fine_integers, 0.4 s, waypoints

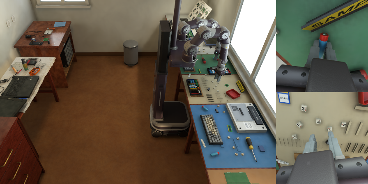R 381 -147 96, 1 0 -100, 29 -96 0, 31. L 520 334 18, 0 -1 -100, -58 -81 1, 17. Base. Camera -415 -1841 1435, 1 75 -66, 100 -2 0
38092,-14679,9596,-31059,-4560,-97,3075,51989,33410,1760,29840,-9606,7,1704,0,0,0

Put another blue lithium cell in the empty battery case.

37648,-22939,9640,-31060,-4558,-91,3075,50717,31595,8427,29509,-10517,-79,0,-7,-7,0
